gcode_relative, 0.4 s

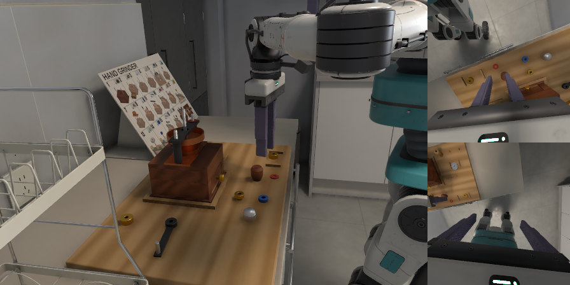R 305 7 347, 0 0 -100, 0 -100 0, 128. L 300 351 101, 0 1 -100, -13 99 1, 38. Base. Camera -36 998 415, 56 -74 -38, -81 -58 -5

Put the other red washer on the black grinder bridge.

T2 G91 G1 X-17.5 Y-8.5 Z-33.5 A-0.1 B-0.3 C0.6 S37.9
